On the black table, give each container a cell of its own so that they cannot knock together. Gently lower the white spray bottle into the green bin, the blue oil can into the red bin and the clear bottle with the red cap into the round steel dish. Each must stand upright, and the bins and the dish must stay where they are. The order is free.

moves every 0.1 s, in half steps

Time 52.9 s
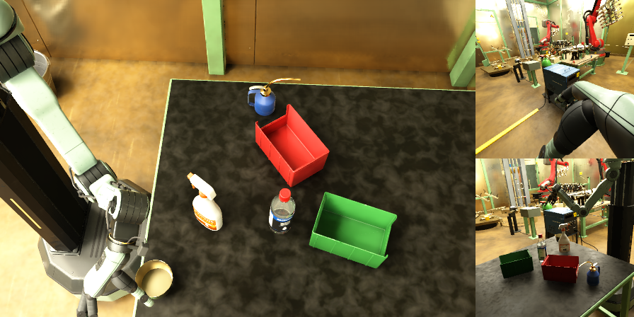C561 R428791310529578444411500454115t519487648i527625649m505626650r484626645e396809406

hold
R510504512500498500500t500503501i500496501m500496500r500496500
R527510531500496500500t500507501i500493501m500493500r500493500
R543516551500494500500t500510501i500490501m500490500r500490500
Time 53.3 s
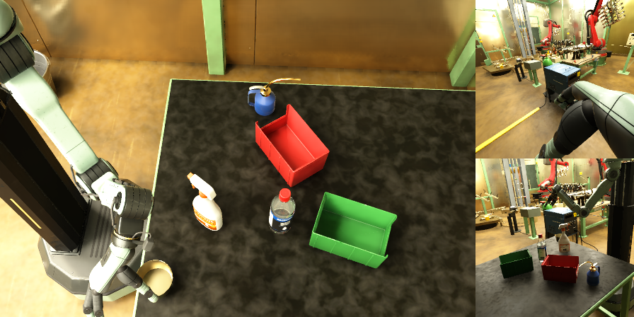C561 R432793315530578444412500453109t520492649i527619650m505621650r484621645e397810408

R556520565500490500500t500506500i500496500m500495500r500495500
R562524570500490500500t500504500i500497500m500495500r500495500
R566524574500490500500t500503501m500499500r500497500
R566526574500488500500t500512502i500493501m500495500
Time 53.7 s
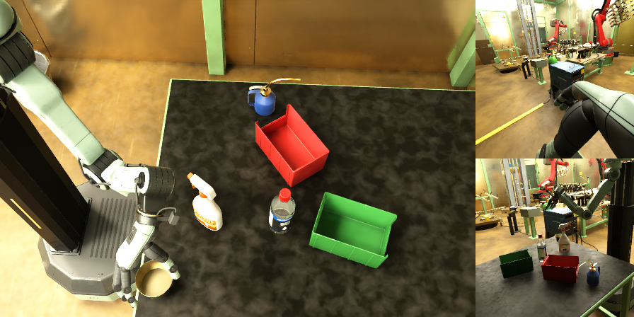C561 R446798330534577446416500446098t520498649i527615650m505615650r484615645e399813418

R566526574500488500500t500501500i500499500m500498500
R566526576502488500500t500502500i500499500
R566526576502488500500t500508500i500496500m500497500
R566526576500488500500t500496499i500503499m500501500
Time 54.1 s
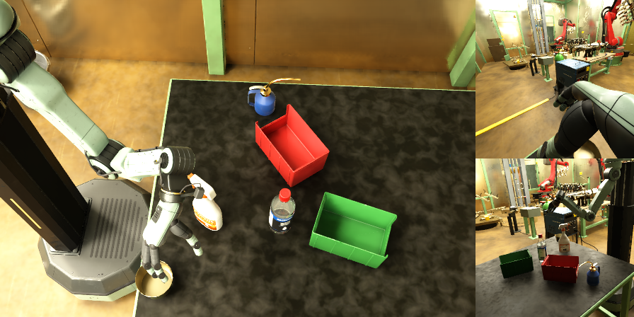C561 R461804347538577450421499439086t520506650i527610651m505612650r484614645e402816428

R566526574500488500500t500503500i500499500m500498500
R566526574502488500500t500493499i500503499m500502500
R566526576502488500500t500496499m500501500
R566526576502488500500
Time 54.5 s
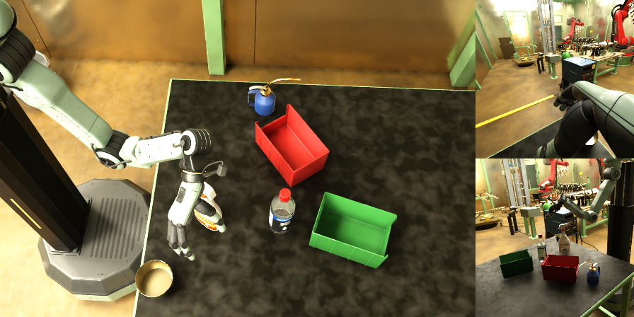C561 R476809363542578453426499433094t519500649i527613650m505613650r484614645e405816436

R566526576500488498500
R566526576500488498500
R564528576502488500500
R564528576502488500500
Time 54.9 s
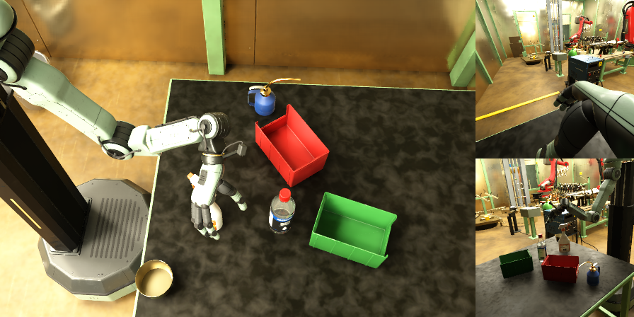C561 R491815380546578457432499427095t519499648i527613650m505613650r484614645e408815443

R564528578502488500500
R560530579500488500500
R556532579500488498500
R552536581500488498500
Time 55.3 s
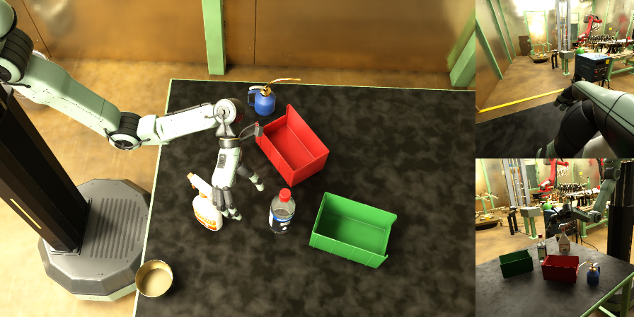C561 R505822398550577460438499421095t519499648i527613650m505613650r484614645e412813451

R550540581502488498500
R542540575502490498500
R534536565500492498500
R521524543500494498500
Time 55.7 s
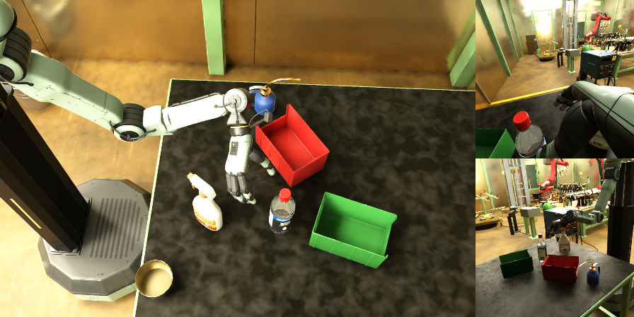C561 R514831413553577463444499417095t519499648i527613650m505613650r484614645e415812457

R508508518
R500500502
hold
hold
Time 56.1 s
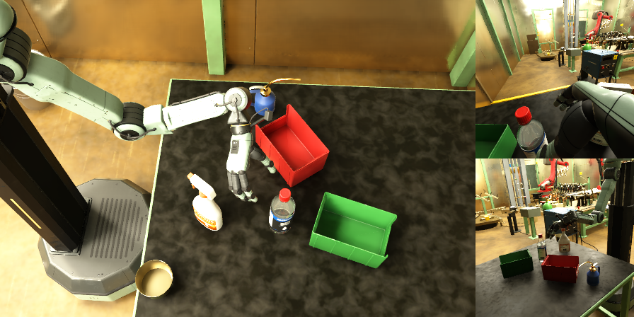C561 R514831414553576464444500417095t519499648i527613650m505613650r484614645e415811458

R510512496
R524532485500498500500
R537550475
R547564469
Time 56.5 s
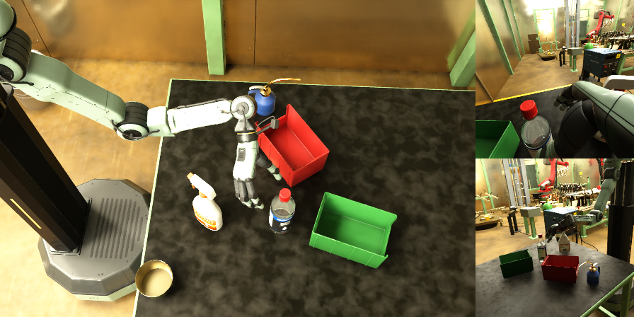C561 R520839410554576464445500417095t519499648i527613650m505613650r484614645e417809457

R547568471
R541562475
R533550477502500500500
R526538481
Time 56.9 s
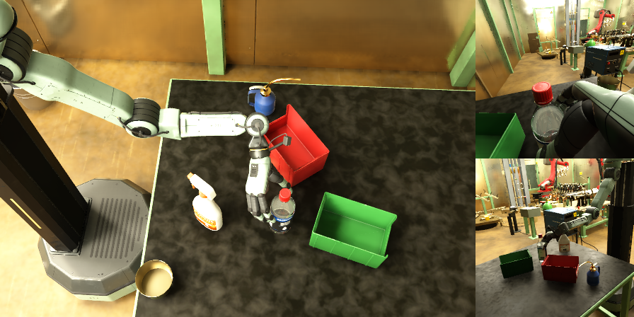C561 R529852405553577464444500417095t519499648i527613650m505613650r484614645e426801454

R516522490
R506508496
hold
Rt500502500i500499500
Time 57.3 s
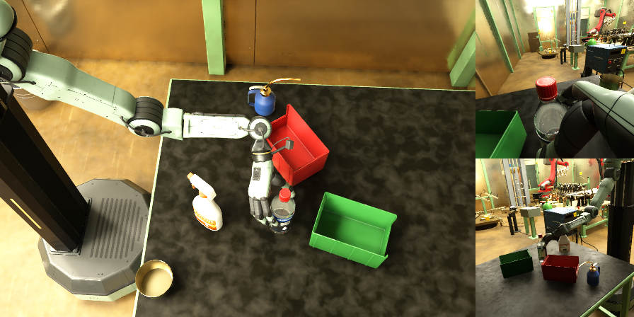C561 R530854404553577465445500417095t519499648i527613650m505613650r484614645e429798453

Rt500505500i500495500m500496500r500496500
Rt500506500i500494500m500495500r500495500
Rt500506500i500494500m500495500r500495500
Rt500506500i500494500m500495500r500495500
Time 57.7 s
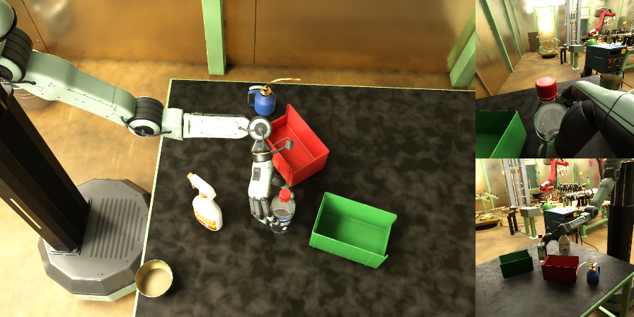C561 R530854404553577465445500417083t519505648i527607650m505608650r484609645e429799453

Rt500506500i500494500m500495500r500495500
Rt500505500i500494500m500495500r500495500
Rt500505500i500494500m500495500r500495500
Rt500505500i500494500m500495500r500495500
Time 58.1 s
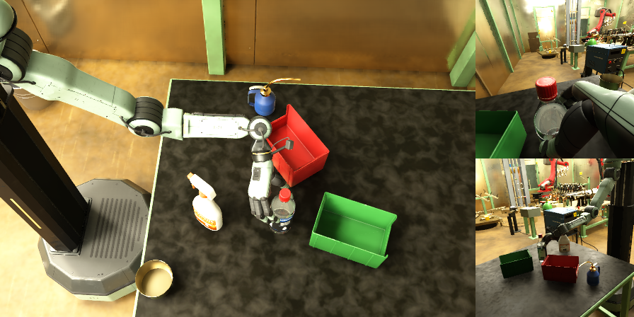C561 R530854404553577465445500417072t519511648i527600650m505602650r484603645e429799453

Rt500500501i500499500m500495500r500495500
Rt500499500m500495500r500495500
Rt500509500i500495500m500498500r500494500
Rt501525497i500487499m500495499r500496500
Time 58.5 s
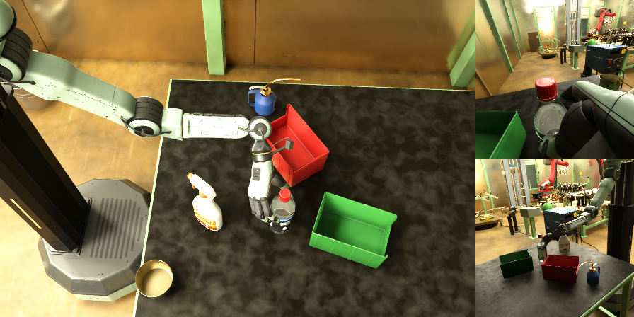C561 R530854403553577465445500417070t519510649i527599650m505600650r484597645e429799453

Rt503539493i500479498m500491498
Rt503540492i500478497m500489498
Rt503539492i499475497m500486498r500499500
Ri499474496m500486497r500497500
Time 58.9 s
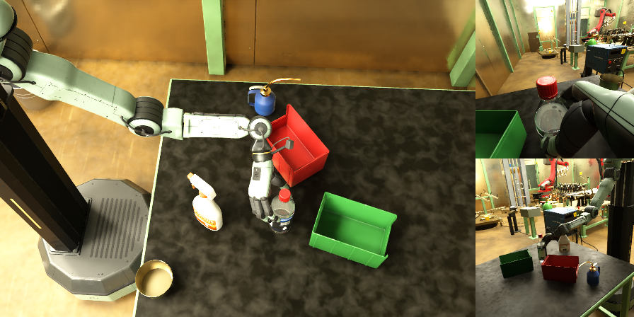C561 R530854404554577465445500417064t519516648i527598650m505599650r484595645e429798453

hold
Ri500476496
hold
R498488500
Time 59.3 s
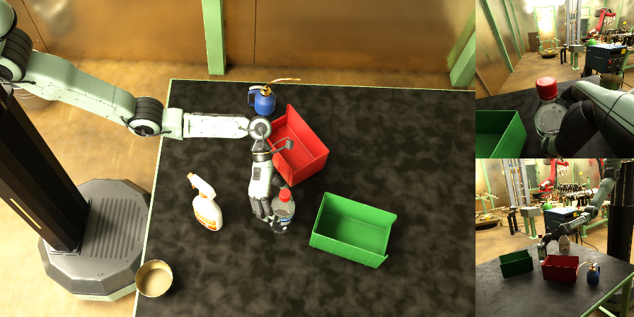C561 R530854404553577465445500417063t519515649i527597650m505598650r484592645e429799453

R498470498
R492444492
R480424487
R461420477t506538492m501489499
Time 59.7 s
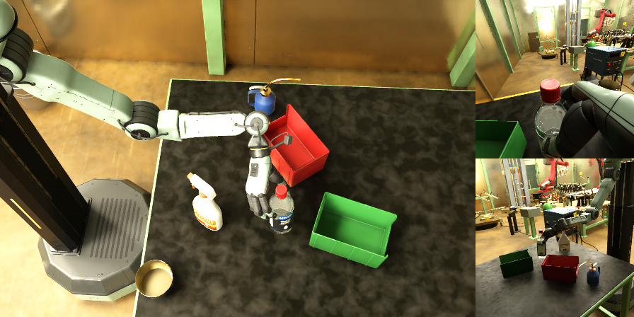C561 R527842402553577465445501417062t517516648i528597650m505596649r484592645e425802453

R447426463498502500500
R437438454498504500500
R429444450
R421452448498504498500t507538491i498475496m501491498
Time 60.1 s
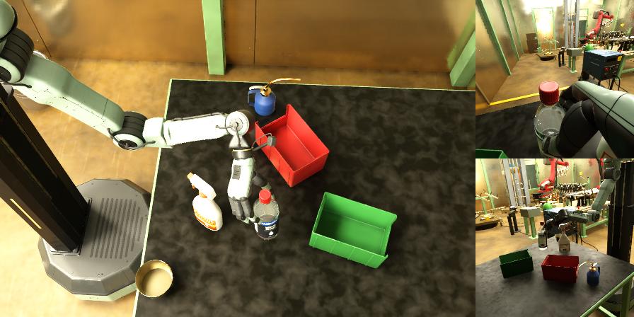C561 R515831393553577465444500417061t517516649i528597650m505596650r484592645e416810449

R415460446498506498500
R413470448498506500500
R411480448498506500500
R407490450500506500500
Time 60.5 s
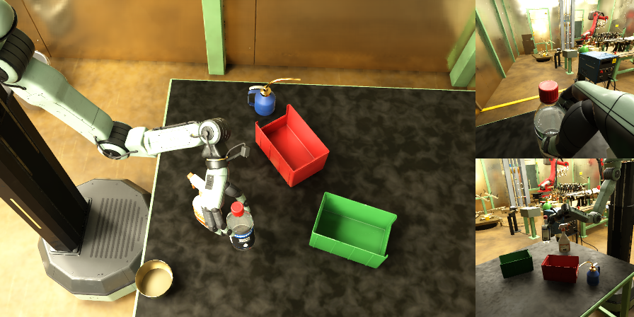C561 R493825381551577462440501420061t518517649i527598650m505596650r484592645e404818445

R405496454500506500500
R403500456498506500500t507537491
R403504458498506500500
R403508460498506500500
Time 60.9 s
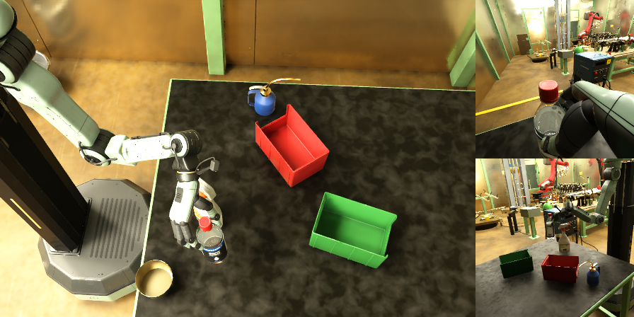C561 R472826371550577461438501422061t519517649i527598650m505596650r484592645e390825444

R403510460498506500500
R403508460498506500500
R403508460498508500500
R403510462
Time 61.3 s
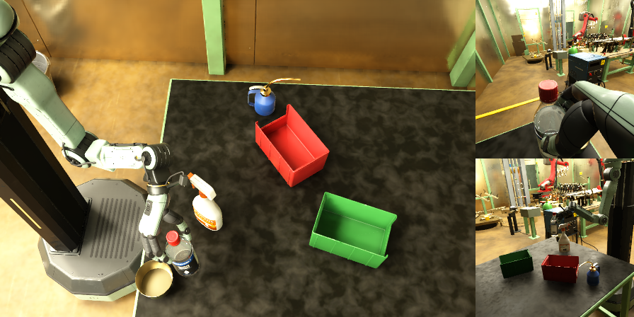C561 R453828364549577459435501424061t520517649i527598650m505596650r484592645e375829445

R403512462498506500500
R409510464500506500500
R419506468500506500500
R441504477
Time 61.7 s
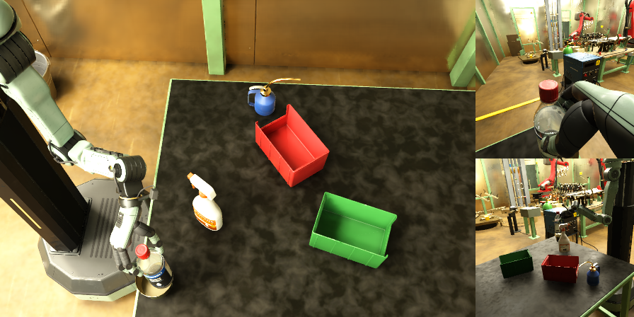C561 R431832355547577457432501427061t520517649i527598650m505596650r484592645e363831448

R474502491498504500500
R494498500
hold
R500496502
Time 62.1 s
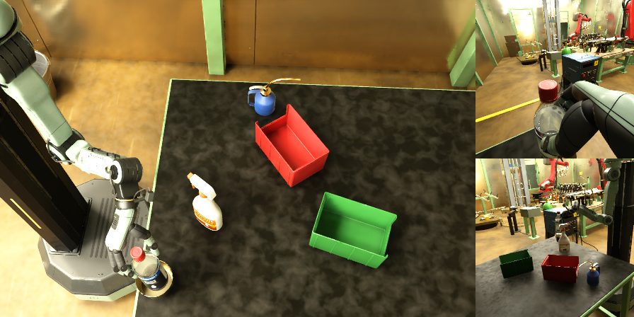C561 R430832354546577456431500428061t520517649i527598650m505596650r484592645e361831449

R498506504
R498532508502500500500
R498552510
R500558506
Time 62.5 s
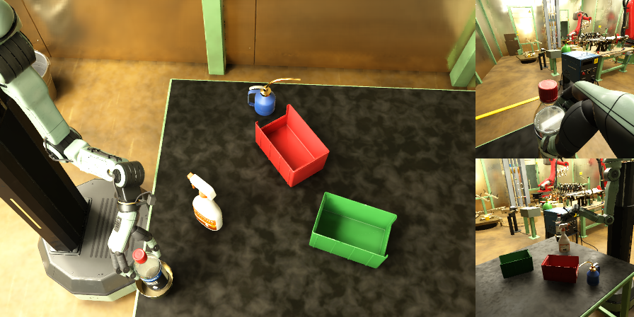C561 R430841356546578457431501428061t520517649i527598650m505596650r484592645e358832451

R498556504500500500500
R498546502
R498536502
R498526502t504537491
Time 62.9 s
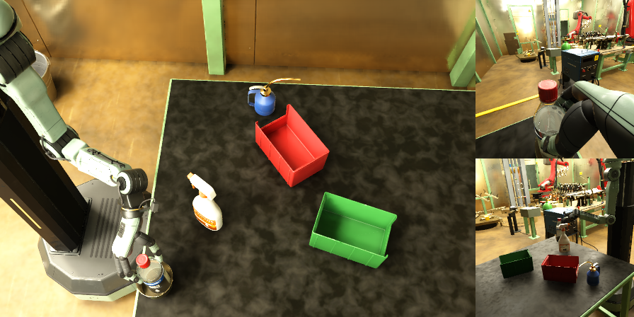C561 R430851356546577457431501428061t520517649i527598650m505596649r484592645e355832454

R498516502
hold
hold
hold
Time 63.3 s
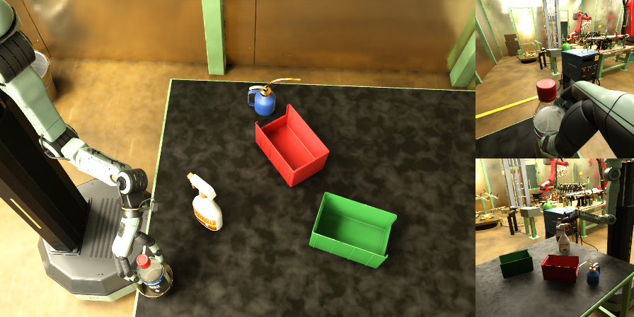C561 R430851356546577456431500427061t521517649i528598650m505595649r484592645e354832454

R500516500t501521497i499485498m500496499
Rt500502500i500499500m500499500
R498514502t499500500i500501500m500501500r500501500
Rt499500500
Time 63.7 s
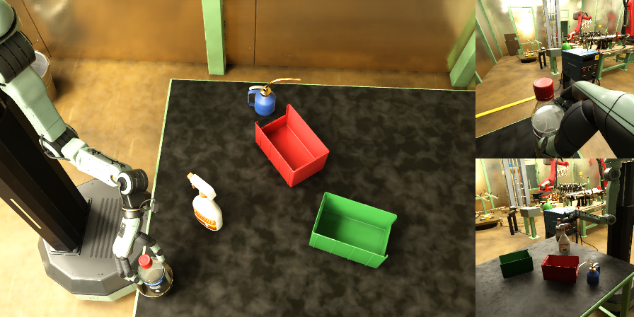C561 R430852356546577457431501427066t523514649i528600650m505596649r484593645e354832454

Rt498501500i499500500m500501500r500502500
Rt499501500i499500500m500502500r500502500
Rt499498499i500504500m500505500r500505500
Rt498493500i500508500m500508501r500510500
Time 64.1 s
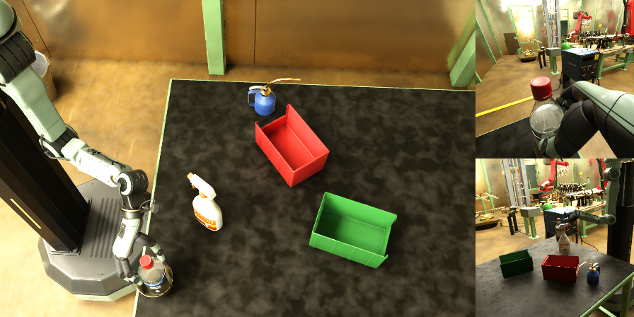C561 R430853356546577457431501428071t522511648i528603650m505600649r484596645e354832454

Rt497490500i500512500m500510501r500513500
Rt497489500i500510500m500510501r500512500
Rt499495500i500505500m500506500
Rt500499500i500500499m500502500
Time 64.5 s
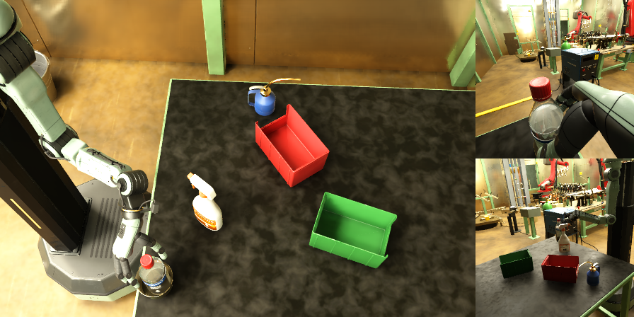C561 R429853356546578457431501428092t519501649i528614650m505610650r484610646e354832454

R498494502t500498500i500502500m500504500r500505500
R490484508t500495500i500505500m500506500r500507500
R482472516i500504500
R475460523
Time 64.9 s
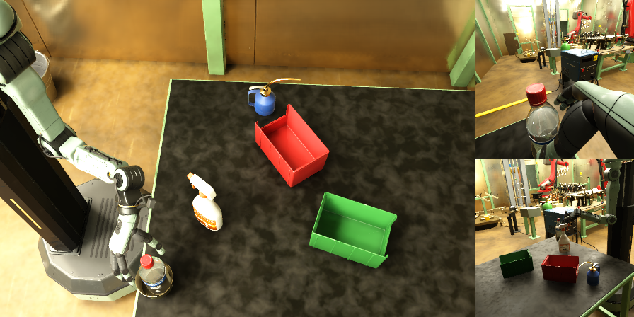C561 R427848358546578457431501428101t519496649i528617650m505616650r484616646e353832455

R469448529i500499500
R463438533
R461434535
R461434535
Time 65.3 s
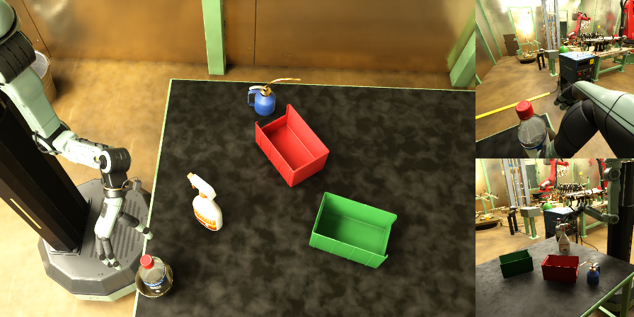C561 R419834366546577457431501428102t519496649i528617650m505616650r484617646e348832459

R469448529
R484474514
hold
hold
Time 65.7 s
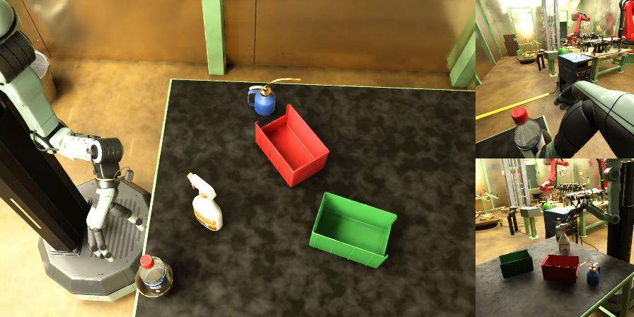C561 R416830369546578457431501428102t519496649i528617650m505616650r484617646e346831460

hold
hold
R514490518500498500500t500503500i500497500m500497500r500497500
R531480535498494498500t500507500i500494500m500494500r500494500
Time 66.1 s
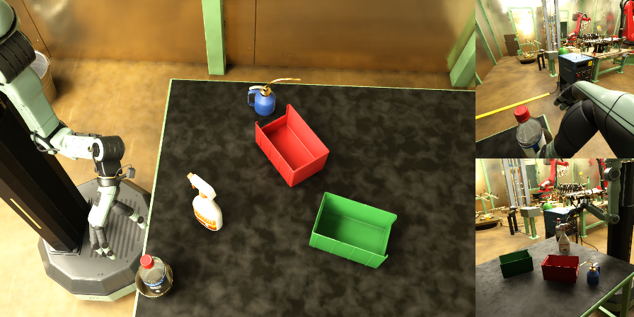C561 R418828371547577457432501427098t519497649i528615650m505615650r484615646e347831459

R545474549498492496500t500510500i500491500m500491500r500491500
R553470557498490496500t500511500i500490500m500490500r500489500
R558466565498488496500t500511500i500489500m500489500r500489500
R560466567498488496500t500511500i500489500m500489500r500489500
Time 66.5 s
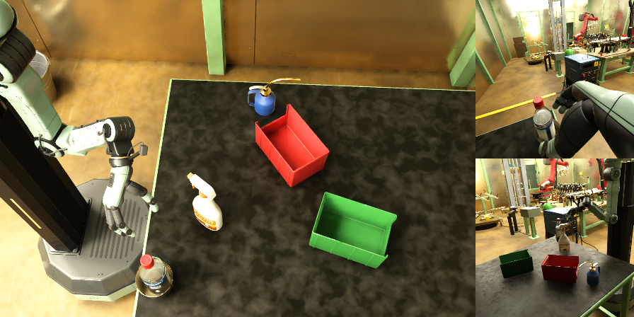C561 R428822382551575458436501423076t519509649i528604650m505604650r484604645e350832456

R562466568498486496500t500510500i500489500m500489500r500489500
R564464568498486496500t500510500i500489500m500489500r500489500
R564466568498488496500t500509500i500495500m500494500r500495500
R564468568498488496500t500502500i500495500m500494500r500495500
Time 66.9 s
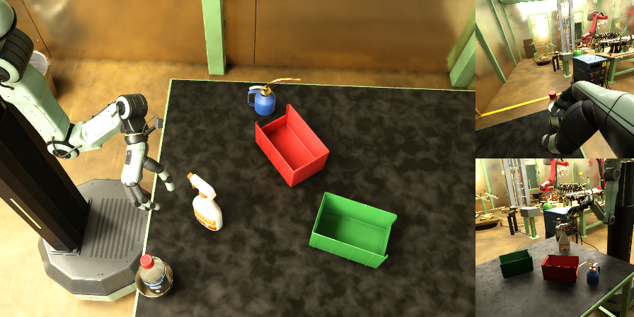C561 R444813399557572461444500417050t519522649i528591650m505591650r484591646e359832454

R566474568500486494500t500502500i500497500
R566482566500486494500i500498500m500499500
R561496558498488496500t501510499i500494499m500497499
R549508545498490498500t500502500i500499500m500500499
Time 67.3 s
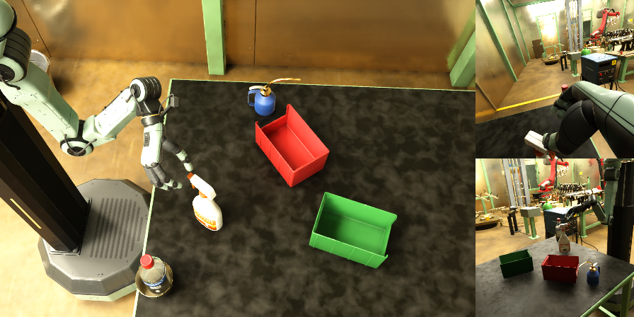C561 R457811412562570465451500413041t520526648i528586650m505587650r484589646e369831456

R529508525t500504499i500497499m500498499
R510504508t499497500i500502500m500501500
R502500500500498498500
hold
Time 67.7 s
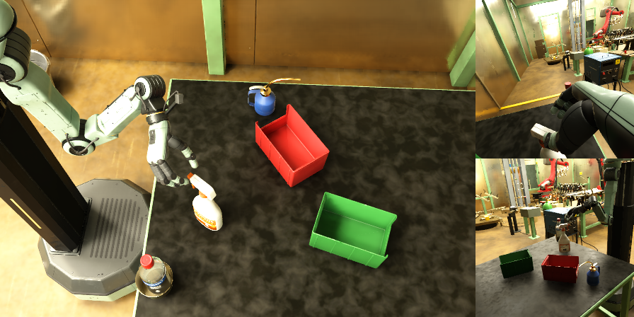C561 R460811414563569466453500412043t519525648i528587650m505587649r484589646e370830456

R498500500
R502504500
R514518494
R528532485
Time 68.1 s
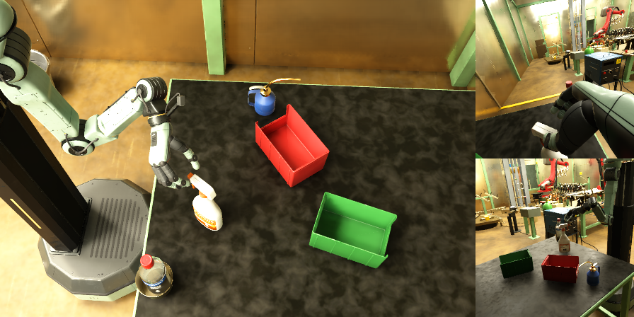C561 R462814413564569466453500412044t519525648i528587650m505588649r484589646e370830456

R536538481
R536540483502500500500
R530534485
R522524487
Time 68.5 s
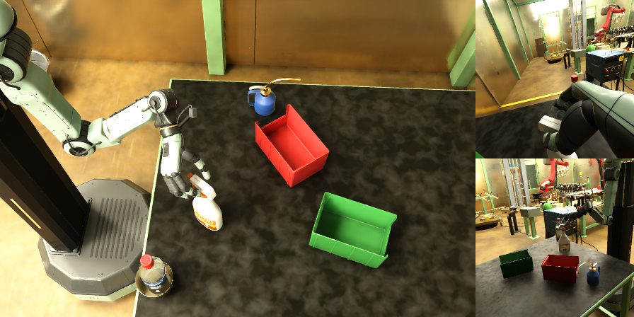C561 R469822409563570467453500412044t519525648i528587650m505588649r484589646e371830455

R512510494
hold
R500500500
Rt500501500i500499500m500499500r500498500
Rt500505500i500496500m500496500r500495500
Rr500495500
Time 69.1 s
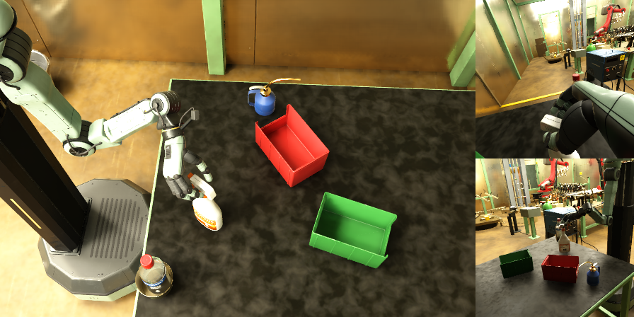C561 R470823408563570467453501412039t519527648i528585650m505585649r484586646e372830455

Ri500496500m500496500r500495500
Rt500503500i500496500m500496500r500495500
Rt500503500i500496500m500496500r500495500
Rt500503500i500496500m500496500r500495500
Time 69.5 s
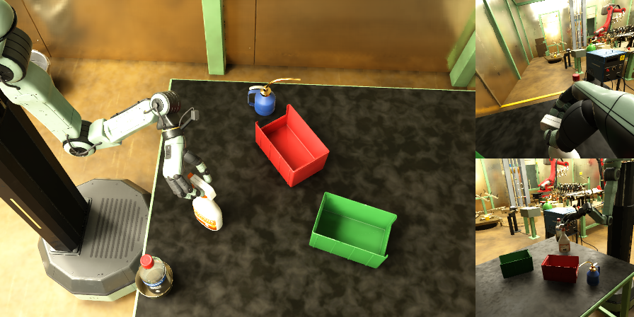C561 R470823409563570467453501412030t519531648i527580650m505581649r484579646e372830455

Rt500503500i500496500m500496500r500495500
Rt500503500i500496500m500496500r500495500
Rt500504500i500496500m500496500r500495500
Rt500504500i500501500m500496500r500495500
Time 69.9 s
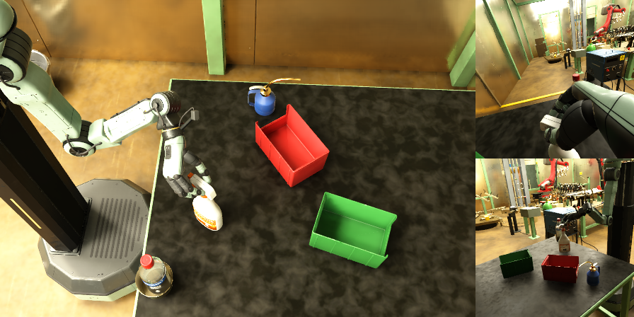C561 R470823408563570467453501412023t520534649i528577650m505576649r484573646e372830455

Rt500499500m500496500r500495500
Rm500496500r500495500
Rt500506498i500495499m500499499r499500500
Rt502519495i499489497m500497498r500502500
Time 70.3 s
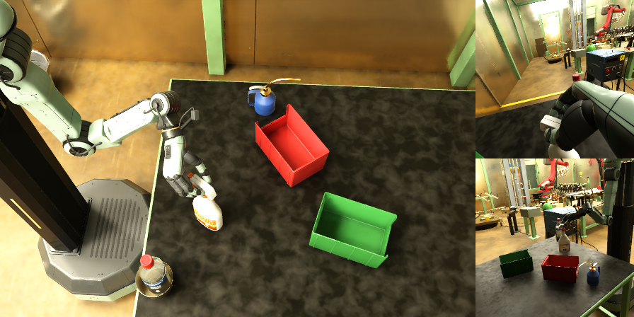C561 R470823408563570467453501412023t520534648i528578650m505574650r484569646e372830455

Rt503530490i499483495m500494497
Rt503530490i499483495m500492497
Rm501491497
R500500500i500482494m501490496
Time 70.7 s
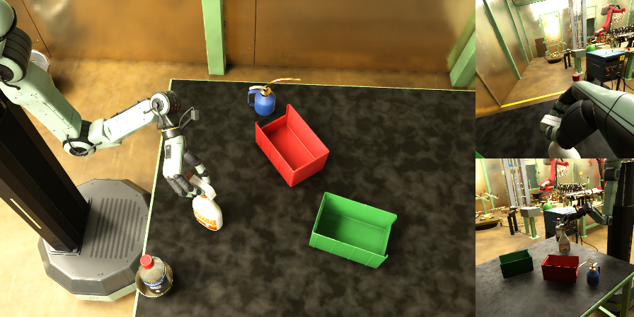C561 R470823409563570466453500412019t519538648i527577650m505575650r484571646e372830455

hold
Rr500499500
R502496500
R502480500
